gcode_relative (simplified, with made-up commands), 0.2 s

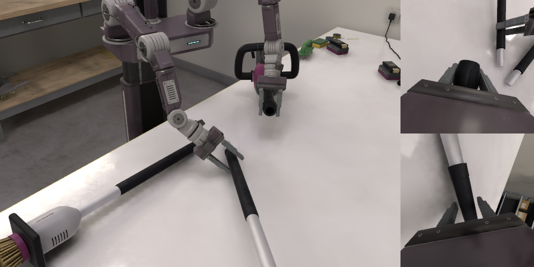R 630 -20 874, 53 58 -61, 16 64 75, 56. L 514 229 950, 44 -35 -83, -62 -78 0, 56. Camera 1490 -708 1704, -71 45 -54, 53 85 1

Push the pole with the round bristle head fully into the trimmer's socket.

T1 G91 G1 X-7.7 Y-9.1 Z9.8
T2 G91 G1 X0.0 Y0.0 Z0.0 A0.0 B0.0 C0.0 S45.5
